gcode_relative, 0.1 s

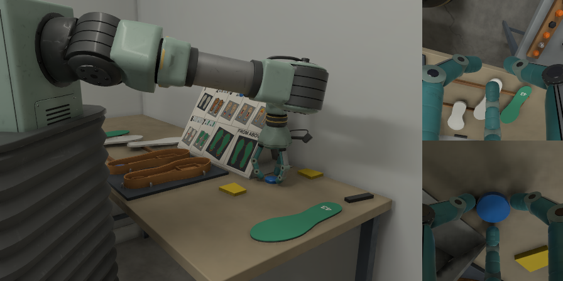R 438 -511 821, 3 4 -100, -92 40 -1, 46, tips 0 -31 146, 27 15 147, -26 15 147. L 440 298 1046, 0 0 -100, -7 100 0, 29, tips 0 23 146, 20 -11 147, -19 -11 147. Base. Camera -524 -519 1176, 95 19 -26, 19 -98 -1

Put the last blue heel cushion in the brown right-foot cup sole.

T1 G91 G1 X0.0 Y0.0 Z0.0 A0.0 B0.0 C0.0 S28.2
T1 M100 (thumb) 0.0 5.5 0.0
T1 M100 (index) -5.5 -3.1 0.0
T1 M100 (middle) 5.5 -3.6 0.0
T2 G91 G1 X0.0 Y0.0 Z0.0 A0.0 B0.0 C0.0 S30.0
